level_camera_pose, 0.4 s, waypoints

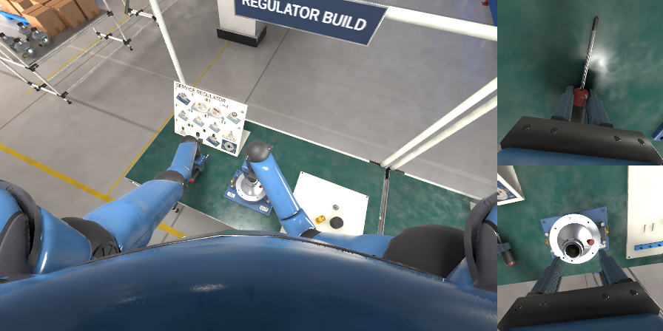R 29 734 311, 1 100 3, 92 1 -39, 68. L -270 935 458, -2 100 -5, 91 0 -42, 27. Base. Camera 942, 0 89 45, 100 0 0
R507683328501600503592501461068 L432734365498600495591500458027 B500500500

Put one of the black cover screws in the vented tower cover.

R510684325501600503587501451028 L432729365498600495591500458000
